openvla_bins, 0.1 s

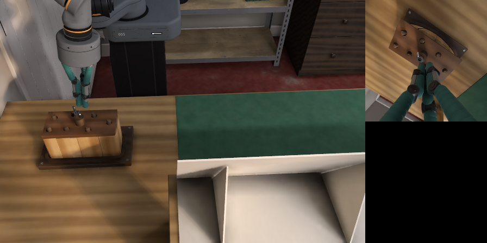R -268 -54 976, -12 75 65, 21 -62 76, 4. Base. Camera 1718, -1 -69 -73

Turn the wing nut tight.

128 130 129 131 132 125 0 128 128 128
